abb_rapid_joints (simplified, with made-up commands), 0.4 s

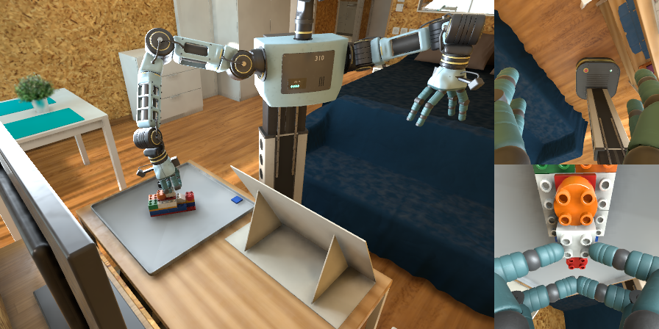R joints 20 112 -74 103 -48 43 -33, 226 -516 84, 0 28 -96, -100 1 0, 20, tips 19 -18 109, 19 18 109, -19 5 108, -19 -5 108. L joints 119 42 -103 86 -70 98 -47, 508 214 393, 0 0 -100, 0 -100 0, 112, tips 19 66 131, 19 -66 131, -19 -66 131, -19 66 131. Torso joints 772. Base. Camera 1164 -471 733, -83 19 -52, 23 97 -2
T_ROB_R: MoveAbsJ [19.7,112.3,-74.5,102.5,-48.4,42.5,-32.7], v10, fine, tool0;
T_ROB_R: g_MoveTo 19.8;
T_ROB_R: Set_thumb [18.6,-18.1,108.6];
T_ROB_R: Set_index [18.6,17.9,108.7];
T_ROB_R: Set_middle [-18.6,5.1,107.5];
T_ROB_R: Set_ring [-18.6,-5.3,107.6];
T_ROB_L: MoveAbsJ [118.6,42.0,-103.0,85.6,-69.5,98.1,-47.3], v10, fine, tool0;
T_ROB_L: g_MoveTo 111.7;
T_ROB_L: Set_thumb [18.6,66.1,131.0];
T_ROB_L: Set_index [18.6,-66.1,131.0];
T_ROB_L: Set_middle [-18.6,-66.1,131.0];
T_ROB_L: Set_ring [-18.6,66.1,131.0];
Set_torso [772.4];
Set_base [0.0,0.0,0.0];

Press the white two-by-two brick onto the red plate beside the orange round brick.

T_ROB_R: MoveAbsJ [19.5,111.7,-74.5,102.1,-48.6,42.1,-32.6], v10, fine, tool0;
T_ROB_R: g_MoveTo 5.3;
T_ROB_R: Set_thumb [18.6,-10.6,104.1];
T_ROB_R: Set_index [18.6,4.0,99.5];
T_ROB_R: Set_middle [-18.6,-4.7,99.6];
T_ROB_R: Set_ring [-18.6,4.6,99.7];
